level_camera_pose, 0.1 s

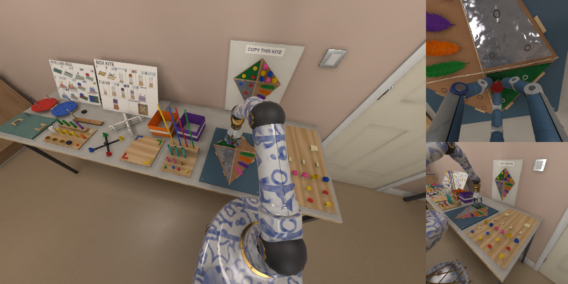R 129 734 545, 0 100 -1, -56 1 83, 20, tips 0 -18 147, 15 9 146, -16 9 147. Base. Camera 1519, 0 80 60, 100 0 0
R532684386500600499444501583020t500500500i500500500m500500500 B500500500

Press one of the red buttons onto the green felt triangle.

R532687387500600500444500583018t500499500i500500499m499500500
